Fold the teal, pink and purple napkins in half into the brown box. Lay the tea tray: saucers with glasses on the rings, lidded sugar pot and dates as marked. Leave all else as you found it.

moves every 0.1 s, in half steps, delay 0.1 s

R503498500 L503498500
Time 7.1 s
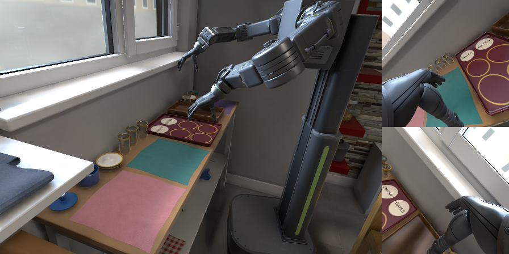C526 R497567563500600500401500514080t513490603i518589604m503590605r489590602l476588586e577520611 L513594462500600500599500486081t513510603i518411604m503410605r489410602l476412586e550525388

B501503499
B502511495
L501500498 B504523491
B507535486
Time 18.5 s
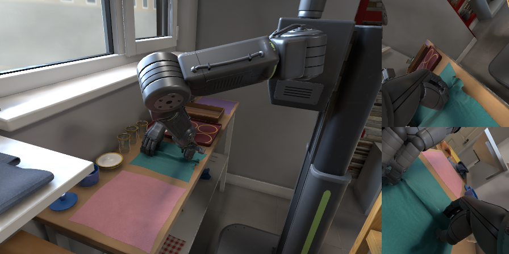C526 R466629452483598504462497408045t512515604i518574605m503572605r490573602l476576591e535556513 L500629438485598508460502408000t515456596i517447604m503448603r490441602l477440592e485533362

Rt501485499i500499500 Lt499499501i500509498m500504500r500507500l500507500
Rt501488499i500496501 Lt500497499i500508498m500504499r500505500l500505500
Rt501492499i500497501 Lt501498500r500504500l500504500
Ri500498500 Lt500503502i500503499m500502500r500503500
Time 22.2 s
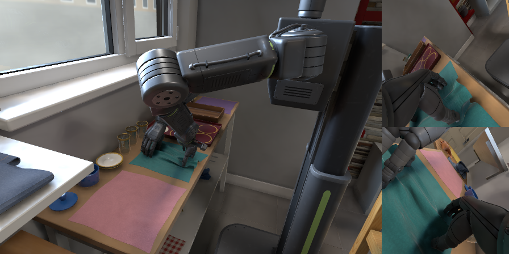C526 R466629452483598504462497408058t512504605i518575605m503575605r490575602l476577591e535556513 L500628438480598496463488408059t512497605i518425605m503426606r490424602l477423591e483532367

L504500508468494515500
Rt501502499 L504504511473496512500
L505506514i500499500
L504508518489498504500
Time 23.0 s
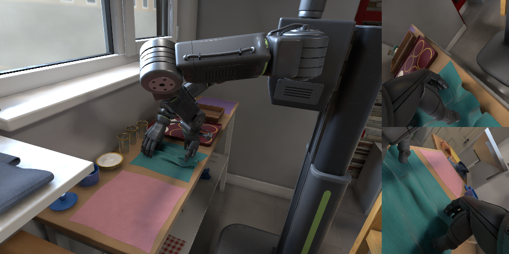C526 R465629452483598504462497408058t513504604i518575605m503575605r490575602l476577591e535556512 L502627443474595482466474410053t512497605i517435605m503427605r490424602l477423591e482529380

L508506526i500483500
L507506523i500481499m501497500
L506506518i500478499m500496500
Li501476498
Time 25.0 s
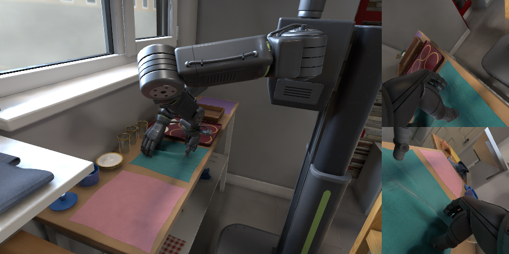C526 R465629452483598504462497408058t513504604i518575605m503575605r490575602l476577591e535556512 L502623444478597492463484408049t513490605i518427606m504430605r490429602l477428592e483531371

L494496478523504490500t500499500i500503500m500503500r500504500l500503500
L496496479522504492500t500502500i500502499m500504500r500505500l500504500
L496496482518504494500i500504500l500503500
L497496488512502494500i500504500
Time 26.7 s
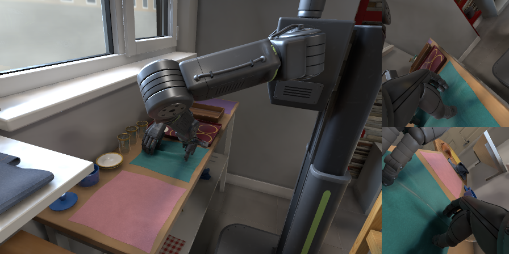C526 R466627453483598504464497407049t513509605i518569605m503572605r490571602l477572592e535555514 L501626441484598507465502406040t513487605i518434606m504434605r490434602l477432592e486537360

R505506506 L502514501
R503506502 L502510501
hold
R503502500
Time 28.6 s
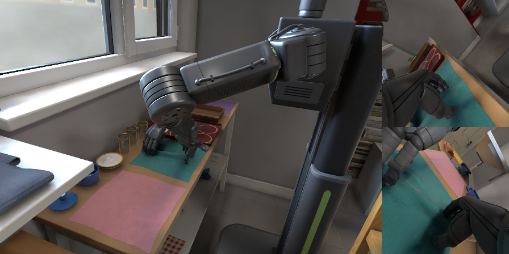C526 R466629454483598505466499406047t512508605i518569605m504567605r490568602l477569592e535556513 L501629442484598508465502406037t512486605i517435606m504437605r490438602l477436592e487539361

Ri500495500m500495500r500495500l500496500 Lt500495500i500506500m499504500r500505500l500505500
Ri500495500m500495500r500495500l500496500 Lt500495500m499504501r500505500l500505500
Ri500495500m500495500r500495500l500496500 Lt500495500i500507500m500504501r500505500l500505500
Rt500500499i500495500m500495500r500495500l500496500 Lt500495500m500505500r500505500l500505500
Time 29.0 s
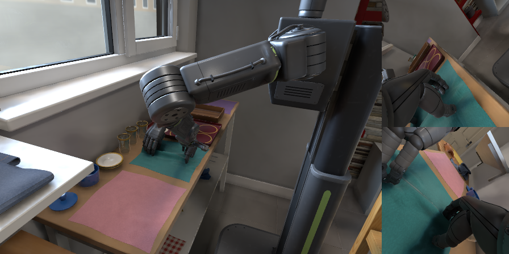C526 R466629454483598504466498406043t512508605i518567605m504561605r490562602l477564592e535556513 L501629442484598508465502406030t512482605i517436606m503442606r490443602l477441592e487539361

Rm500495500r500495500l500496500 L500502497t500494499i500508499m500506499r500505500l500505500
Ri500495500m500495500r500495500l500496500 L500504497t500494499i500509499m500506499r500505500l500505500
Ri500495500m500495500r500495500l500496500 Lt500495500m500505500r500505500l500506500
Rt500500501m500495500r500495500l500495500 Li500508499m500505500r500505500l500506500
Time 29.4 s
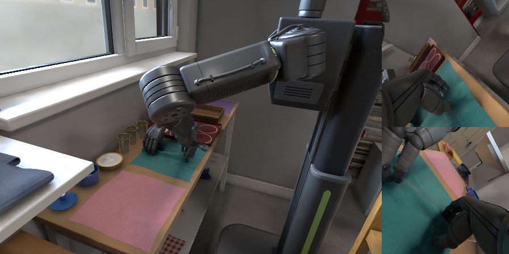C526 R466629454483598504466498406039t512508604i518566605m504554605r490556602l477559592e535557513 L501629442484598508465502406019t512475604i517439606m503449605r490450602l476448592e487539360

Ri500499500m500495500r500495500l500495500 Lt500497500i500508499m500505500r500505500l501506500
Rm500495500r500495500l500495500 Lt500495500i500509499m500505500r500505500l501506500
Rm500495500r500495500l500495500 Lt500495500m500505500r500505500l500506500
Ri500499500m500495500r500495500l500495500 Lt500495500i500509499m500505500r500505500l500506500
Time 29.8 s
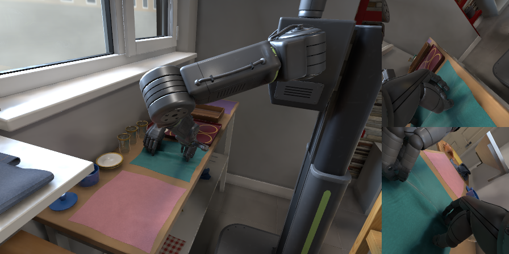C526 R466629454483598504466498406036t512509605i517567605m504548605r490549602l477553592e535557513 L501629442484598508465502406010t512470605i517441606m503455605r490456602l477456592e487540360

Rm500495500r500495500l500494500 L500504497t500495500i500509499m500505500r500505500l500505500
Rm500494500r500495500l500494500 Lt500495500i500510499m500505500r500505500
Rm500494500r500495500l500494500 Lt500495500i500511499m500505500
Rm500494500r500495500l500494500 Lt500495500i500512499
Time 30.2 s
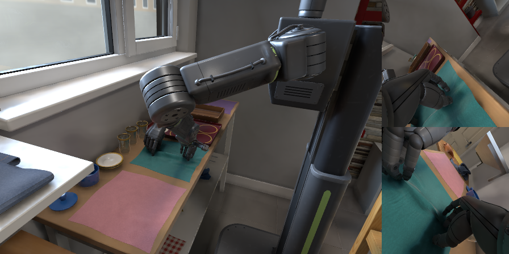C526 R466629454483598504466498406033t512509605i517567605m504543606r490544602l477546592e535556513 L501629442484598508465503406002t513466605i517443607m503460606r490461602l477460592e487539360

Rt501512499i500496500m500498499r500503500l500499500 Lt500494499i500513498
Rt502529494i500486498m500495496r500506500l501505500 Lt500494499i500515498
Rt504544484i500477494m501491493r500505500 Li500515497
Rt505540480i500473492m501488494r500499500l500501500 L499504494t500492497i500513496m501504498
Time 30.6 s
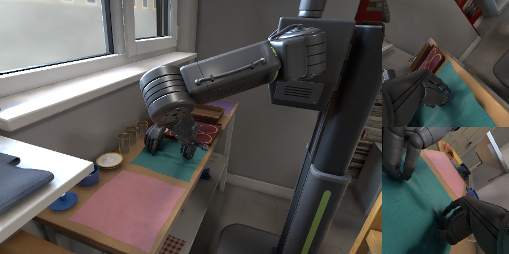C526 R466629454483598504466498406000t514535600i517557604m504536602r490547602l477548592e535557513 L501628442484598508465503406000t513462605i518449608m503461606r490462602l477460592e487539360

Rt503524486i499480493r500495500l500496500 Lt502476489i499520492m501508495
Rt502514493i499485495r500494500l500494500 L501504496t505464477i498525487m502512492
Rt502514492i499484494r500495500l500495500 Lt505462473i496525486m501512492
R502502501t502515491i500482494r500496499l500496499 Lt505466474i494523487m500511493
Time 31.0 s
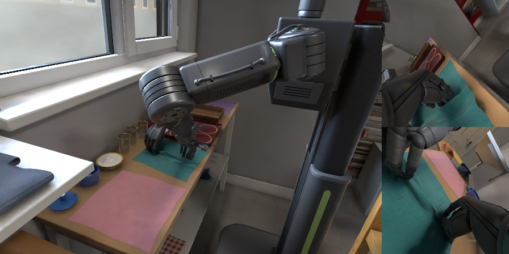C526 R466629454483598504466498406000t515546596i518552603m504529599r490542603l477543592e535557513 L501629442484598508465502406000t512449600i519458605m504467602r490462602l477460592e487539360

Rt502516490i499481493r500497499l500497499 Lt507474479m501506496
R502504501 Lt507479483
Rt502517488i498481492 Lt507481484
hold
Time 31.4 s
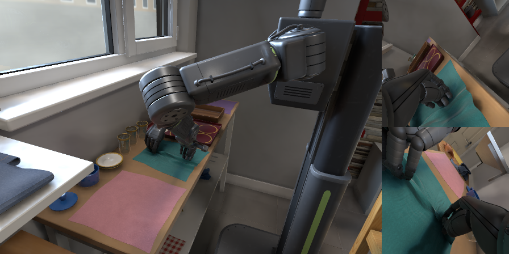C526 R466629454483598504466498406000t514546597i516552604m504528599r490539602l477540591e535557513 L501629441484598508465502406000t511444596i518462603m504469601r490462602l477460592e487540360

Li498516491
Lt507481485
hold
hold
hold
Lt507481484
hold
hold
hold
Lt507481485
R503504502
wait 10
R503506502
hold
hold
R503504502
hold
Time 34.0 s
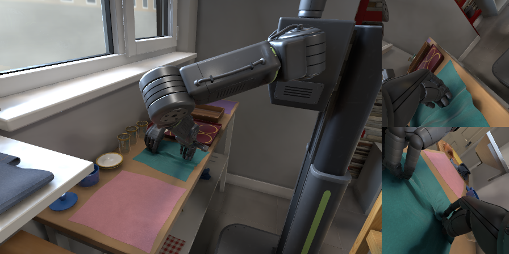C526 R466629454483598504466498406000t515546597i517551604m504528599r490539602l477540591e535557513 L501629441484598508465502406000t511444597i517461603m504469601r490462602l477460592e487540360

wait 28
L502494501t507483487i498515492m500504498
L501488498t506487491i499513494m500502499
L501480498t504495496i499508496m500498500r499498500l500498500
L501476498t502509503i499502499m499493502r500496500l499496500
L501478498t501524507i500492501m499487503r500489500l500491500
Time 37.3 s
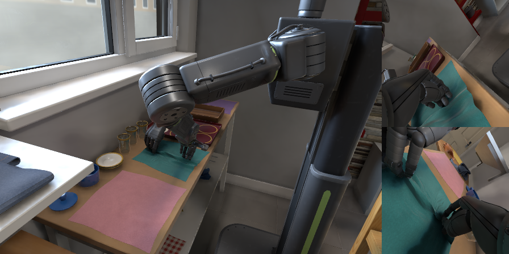C526 R466629454483598504466498406000t515546597i517551604m504528599r490539602l477540591e535557513 L501627441484598508465502406000t512445597i519460604m504467601r489460602l477458592e487538360

L501484498t501521508i500495502m499489504r500495500l500496500
L500492497t501525508i501491501m499482505r500493500l500492500
L501496496t501522508i500494501m499485506r500499500l500498500
L501498496501500498500t500527509i501489501m498484506r500494500l501494500
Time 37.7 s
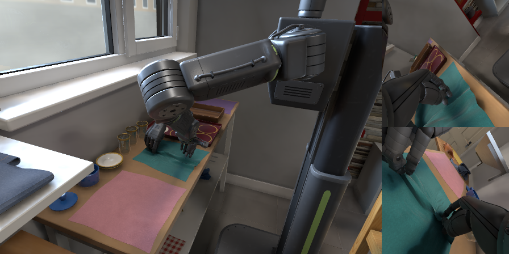C526 R466629454483598504466498406000t515546597i517551604m504528599r490539602l477540591e535557513 L501625441484598508465502406000t512449597i518459603m504465599r489452602l476451592e486536359

Lt499522509i501491502m499486506r500499500l501499500
L500500497t499528509i501485502m498482506r500494500l500494500
Lt499523508i501490503m499486506r500501500l500500499
L500500497t498529508i502485503m498480506r500495500l500495500
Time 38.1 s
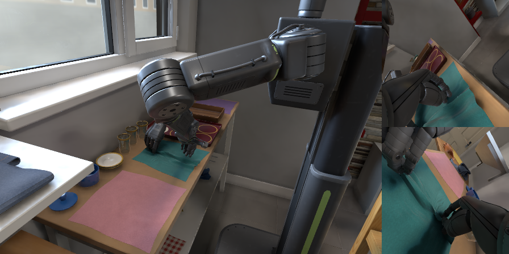C526 R466629454483598504466498406000t515546597i517551604m504528599r490539602l477540591e535557513 L501625440485598508465502406000t512450597i518458601m504463598r489448602l477446592e486536359

Lt498525508i503489504m498486506r500501500l500501500
L501500496502500501500t497530507i502484504m498484506r500495500l500495500
Lt497525507i503487505m498488505r500501500l500501500
Lt497530507i502483505m498485506r500495500l500495500
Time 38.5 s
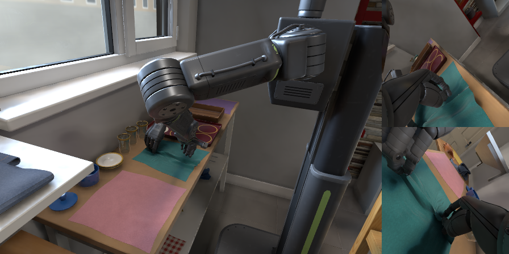C526 R466629454483598504466498406000t515546597i517551604m504528599r490539602l477540591e535557513 L500625440485598509465503406000t513453597i520455602m503459598r489445602l477444592e487536358

L501498498501500498500t497517504i500495502m500491504r500500499l501500500
L501498498t499510501i499494500m500491502r500495500l500494500
L500500497t501503501i499498500m501495501r500498500l500498500
L500500497t501507500i499493499m501491500r500492500l500493500
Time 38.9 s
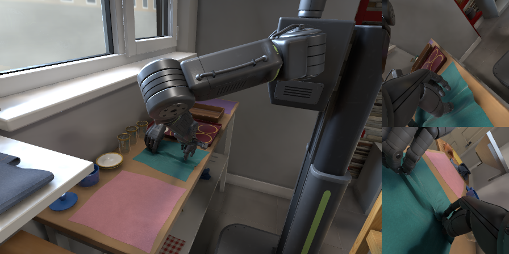C526 R466629454483598504466498406000t515546597i517551604m504528599r490539602l477540591e535557513 L500625439485598509465504406027t510481604i520441606m502442605r489442602l477440592e487536358

L500500497t502502500i498499500m501498500r500498500l500498500
L500500497t501506500i498494500m500494500r500494500l500494500
L501502498t501502500i499498500m500498500r500497500l500497500
L501506498t501507500i500493500m500492500r500492500l500494500
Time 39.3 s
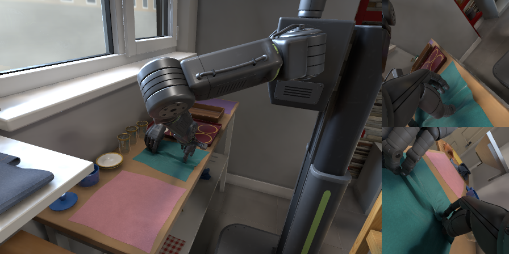C526 R466629454483598504466498406000t515546597i517551604m504528599r490539602l477540591e535557513 L500625439485598509465504406036t511485604i518436606m503437605r489437602l477435592e487535357

L501510498t501510500i500490500m500490500r500490500l501493500
L503510500i499492499
L502510501i499496499
Ll500498500
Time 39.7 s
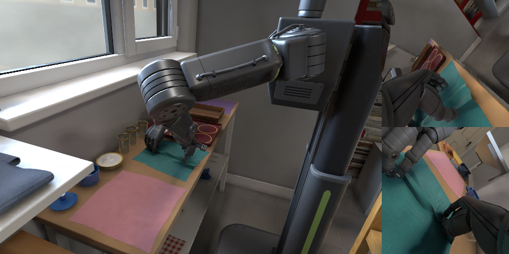C526 R466629454483598504466498406000t515546597i517551604m504528599r490539602l477540591e535557513 L500627438485598509465504406055t512494604i518427605m503427605r489427602l478427592e487536357

L502504501i500499500
Ll499498499
hold
hold
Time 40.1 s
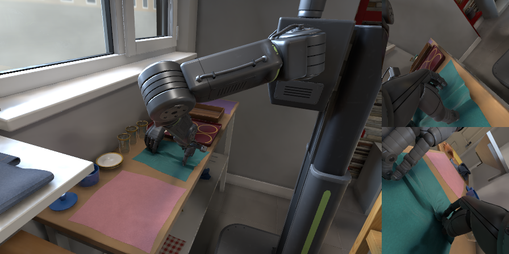C526 R466629454483598504466498406000t515546597i517551604m504528599r490539602l477540591e535557513 L500627439485598509465504406057t512495604i518426605m503426605r489426602l477426592e487537358

Rt502515491i500481493m500501501
R503504500t500505499i500487497m499508504r500504501l500504501
Rt498489506i499496500m499518506r500507500l500507500
R506504499t498483507i498499501r500511501l500509500
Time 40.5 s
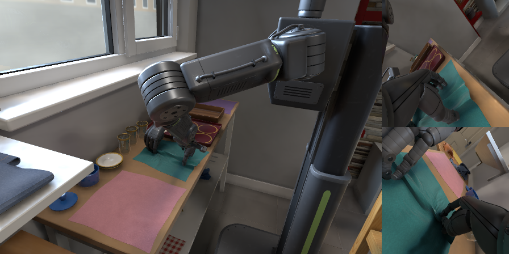C526 R466629454483598504466498406000t514546598i520550605m504532601r490541602l477542592e535557513 L500627439485598509465504406057t512496604i518426605m503426605r489426602l477427592e487537358

R501504498t499479506i499502500m499516503r500507500l500509500
R500502497t499481504i499503500m500510501r500508500l500507500
Rt499486502i499504501m500507501l500506500
R501502498t500486501i499508501m500506501r500506500l500506500
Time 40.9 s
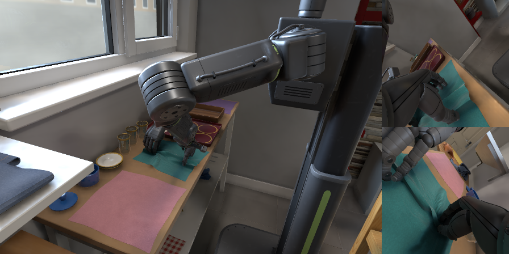C526 R466629453483598504466498406010t513527604i518550605m503550605r490551602l477552592e535557513 L500627439485598509465504406057t512496604i518426605m503426605r489426602l477427592e487537358

Rt500486501i499509501m500506501r500505500l500505500
R501502498t500487500i499511500m500506500r500505500l500505500
R501502498
R499500494t501489499i500509500m500505500r500504500l500505500
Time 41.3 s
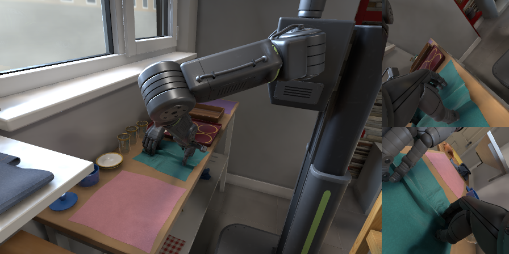C526 R466629453483598504466498406028t512517605i516559605m503557605r490557602l477559592e535557512 L500627439485598509465504406057t512496604i518426605m503426605r489426602l477427592e487537358

R499502492t501490499i501508500m500505500r500505500l500505500
R497500488t501491499i501509500m500505500r500505500l500505500
R497500485t500497500i501511500m500506500r500506500l500506500
R496500482t500502501i501510500
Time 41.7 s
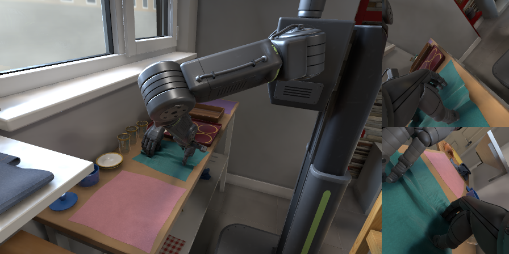C526 R465629452483598504466498406044t513507604i517565605m503563605r490563602l476565592e534557511 L500627439485598509465504406057t512496604i518426605m503426605r489426602l477427592e487537358

R496500482t500502501i501511500m500505500r500506500l501504500
R497500485t500503501r500504500l500503500
R497500485t501503500i500506500m500504500r500504500l500504500
R497502488t501504500i500501500
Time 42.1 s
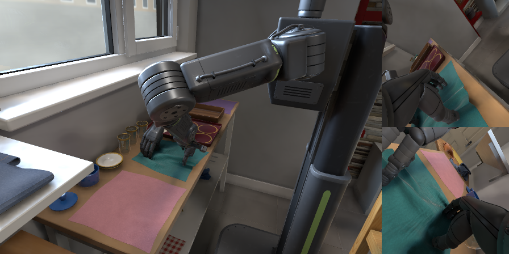C526 R464629449483598505466499406055t512505604i518577605m503569605r490569602l477571592e533557509 L500627439485598509465504406057t512496604i518426605m503426605r489426602l477427592e487537358

R499502489t501509500i500494501m500497500r500497500l500497500
Rt502521498i499487500m500493499r500495500l500495500
Rt503533494i499481499m500490498
Rt503529493i500482498m500491498r500495500l500496500
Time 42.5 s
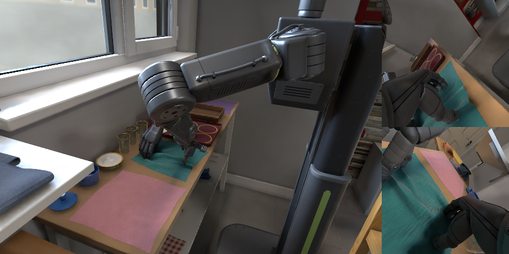C526 R464629447483598504466498406030t513522603i517568605m503563604r490566602l477567592e533557508 L500627439485598509465504406057t512496604i518426605m503426605r489426602l477427592e487537358

Rt501512497m500492499r500492500l500492500
Rt499498501i500492499m500494500r500490500l500490500
Rt499493504m500496501r500491500l500491500
R503498502500500500500t499491504i500498501r500494500
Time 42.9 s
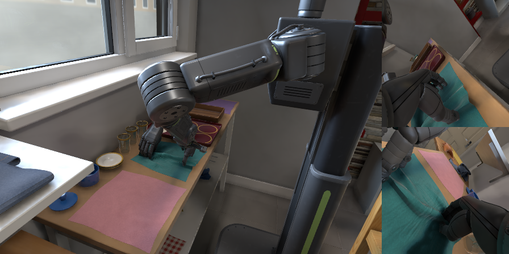C526 R464629447483598504466498406012t514532601i517559604m503554604r490556602l476557592e533557507 L500627438485598509465504406057t512496604i518426605m503426605r489426602l477427592e487537357

R502496504r500496500l501496500
R502492507t499487502i501504501m500509501r500509500l501509500
R502486507t500484501i501511501m500515501r500516500l500514500
R502486507t500484501i501515500m500515501l499515500
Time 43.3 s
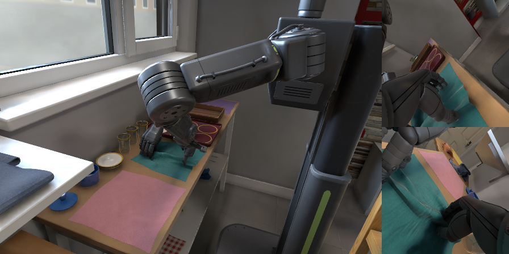C526 R464629448483598504466498406026t513521604i518561605m503558605r489558602l477560592e533557508 L500627439485598509465504406057t512496604i518426605m503426605r489426602l477427592e487537358

Rt500490500i500508500m500509500r500509500l500509500 L503498500502500501500
Rr500504500
Ri499499500
Ri500499500
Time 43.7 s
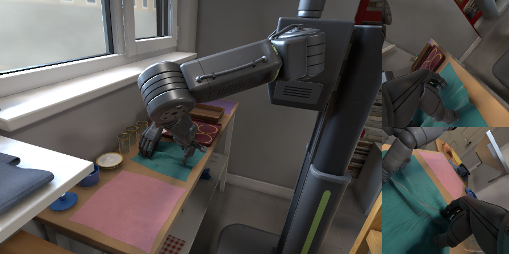C526 R464627448483598504466498406049t513509605i518571606m503570605r489570602l477572592e533556509 L500627438485598510465504406057t512496604i518426605m503426605r489426602l477427592e487537357

hold
R503494500 L502496501
R503486500 L503490500
R502478497502500497500 L501484496501500498500
R499472494506500495500 L497478488505500496500
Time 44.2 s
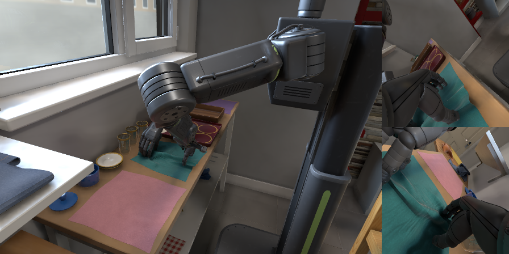C526 R464626448483599504466498406049t513508605i518571606m503571605r489570602l477572592e533556509 L500626438485598510465504406057t512496604i518426605m503426605r489426602l477427592e487536357

R498474486514502488500 L492478474512502491500
R494478478522504482500 L486480459518504486500
R492486471528506477500 L484484449522504482500
R491488470532506475500 L480488444525504481500
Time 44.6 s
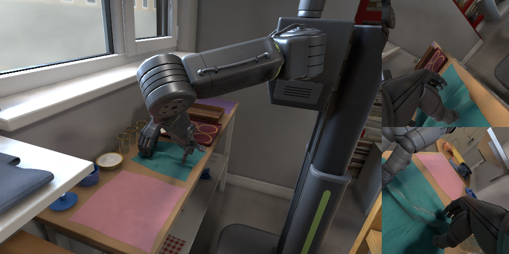C526 R463623446492599513465510407049t513508605i518571606m503571605r489570602l477572592e528551504 L498623434491598518464514408057t512496604i518426605m503426605r489426602l477427592e487530354

R492494474527504478500 L482494451521504483500
R496502482519502485500e483500434 L489504466514502488500e501490496
R500512490512502491500e496512454 L495512481508502493500e501508498
R502518497 L501520493e503520500
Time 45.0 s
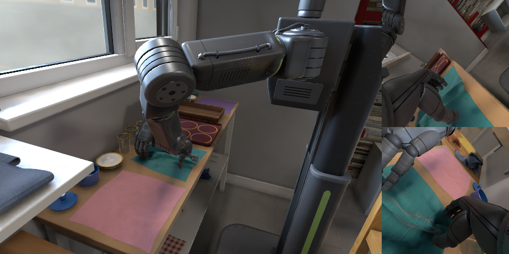C526 R462623443502597526465525410049t513508605i518571606m503571605r489570602l477572592e524550494 L496623428499596528464525410057t512496604i518426605m503426605r489426602l477427592e487527352

R503520500 L502522497e504524498
R503520500 L503520500e503526502
R501516498 L503516500e503518500
R502510497 L501510498e502512501
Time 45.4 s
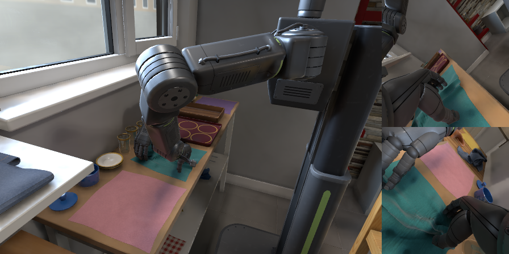C526 R462626442503596527465526410049t513508605i518571606m503571605r489570602l477572592e525552491 L496627427499596528464526410057t512496604i518426605m503426605r489426602l477427592e488530352

R499504492 L500504497e502508497
R498500483 L498502493e505504491
R494500475 L497502490e505504491
R491500470 L495502486t501501500e506506489
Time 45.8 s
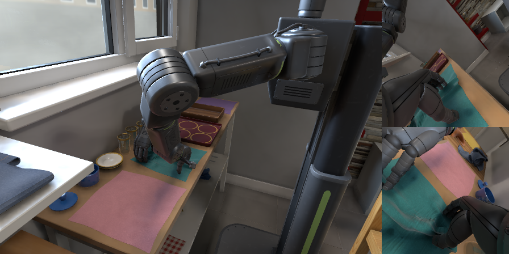C526 R461627440503596527465526410049t513508605i518570606m503571605r489570602l477572592e525552488 L496627426499596528464526410054t512493604i518426605m503426605r489426602l477427592e488531351

R489498469 L497502485t501503500
R490498467 L495502484
R490498467 L495500484t501506500
R490498467i499503500 L495500484t501507500e506502489
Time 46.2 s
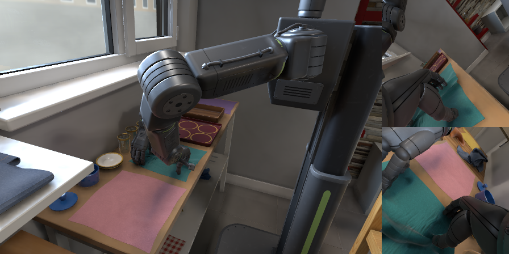C526 R459627435503596527465526410049t513508605i518569606m503571605r489570602l477572592e524552480 L495627424499596528464526410053t513491604i518426605m503426605r489426602l477427592e489531349

R491498470 L497502485t500508500e506504489
R494498472 L497502485t500508500e507504488
R496498479 L497500488t500508500e506502489
R498494486i500503499 L497498490t500509500e506502489
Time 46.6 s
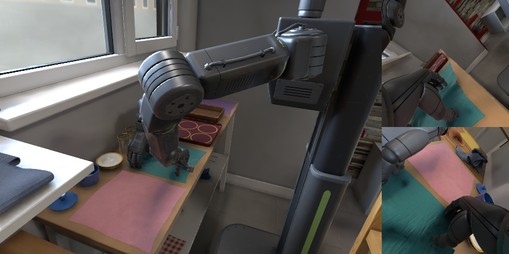C526 R458627431503596527465526410049t513508605i517570605m503571605r489570602l477572592e524551471 L494627422499596528464526410054t513492605i518426605m503426605r489426602l477427592e490531347

R501486493i501502499 L499488494e505498491
R502474497 L501476498t501508499e504488488
R504466501i500499501 L503468500t501505499e505480484
R506466502 L503466502t500497500e504484488
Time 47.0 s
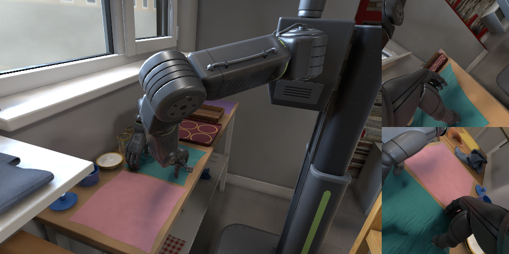C526 R457625429503596527465526410050t513508605i518572605m503571605r489570602l477572592e524550472 L493625421499596528464526410062t513500604i518426605m503426605r489426602l477427592e491529345

R506472505 L503474502t500495500
Ri500499500 L502484501
hold
Lt499499500
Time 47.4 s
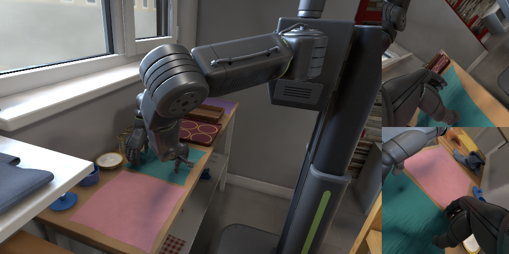C526 R457621430502596527465526410049t513508605i517570606m503571605r489570602l477572592e523549476 L494621421499596528464526410057t513496604i518426605m503426605r489426602l477427592e491527343

hold
hold
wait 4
R506500512496500502500 L505500509497500500500
R509502525490498503500t500499500i500501500r500501500l500501500 L506502518492500501500t500499500i500501500m500501500
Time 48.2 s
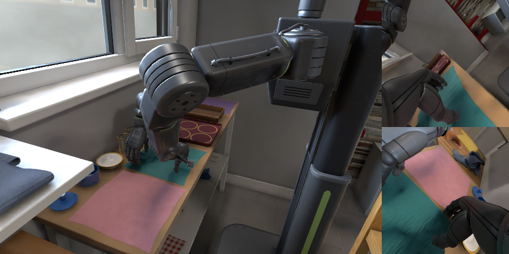C526 R458621430502597526465525410049t513508605i517570606m503571605r489570602l477572592e523549476 L494621421499596527464525410057t512496604i518426605m503426605r489426602l477426592e491527344

R515504542484498505500 L510504533486498502500
R519506558477498507500m500501500r500501500 L511506544482498501500t500498500i500502500r500501500l500499500
R524508567474498508500r500501500 L513508551479498501500t500499500i500501500l500498499
R523510571471498508500t500499500i500501500r500501500l500501500 L515508552478498503500t500499500m500501500l500499500
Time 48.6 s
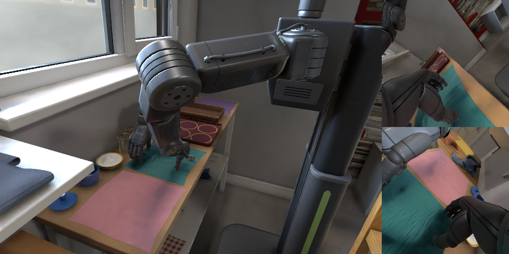C526 R459622437499599517465516408051t513508605i517571606m503571605r489571602l477573592e525552490 L495623427499598520465518408055t512494604i518428605m503427605r489427602l477426592e487526351

R523510571471498508500 L517510554478498503500
R523510568474498508500 L513510551479498504500
R518512555478500506500 L512512543482500504500
R514514541484500505500 L509514530488500503500
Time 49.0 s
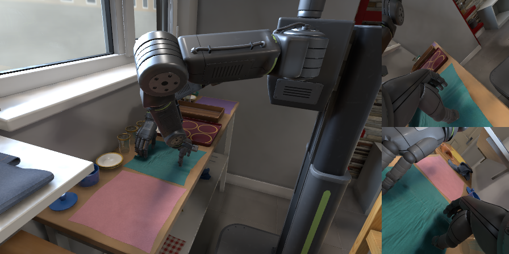C526 R462624447495600501466500406052t512507605i517572606m503571605r489572602l477574592e531558503 L497625435497600507465506406054t513494604i518428605m503428605r489427602l477425592e483524364

R510518523e515514514 L506516518
R507520511 L504518508
R505518504 L503518502
R503514500 L503514500
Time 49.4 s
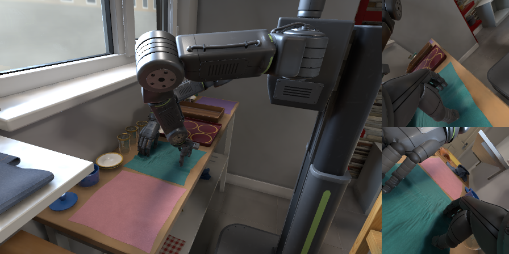C526 R463627449494600498466496406052t512507605i517572606m503571605r489572602l477574592e533560505 L497628436497600505465504406054t513494604i518428605m503428605r489427602l477425592e482525368

L502508501
hold
hold
L503500500
L503500500
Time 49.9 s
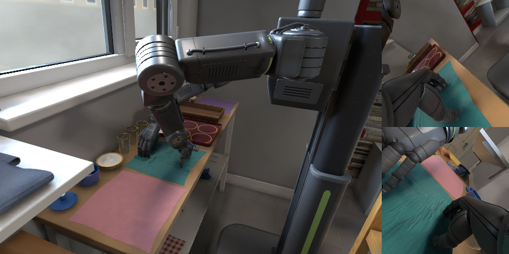C526 R463628449494600498466496406052t512507605i517572606m503571605r489572602l477574592e533560504 L497628436496600505465504406054t513494604i518428605m503428605r489427602l477425592e483527368

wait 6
R503500500 L503500500
R503504500 L502502501
R503508500 L502506501
R502508501 L502508501
R502510501 L502508501
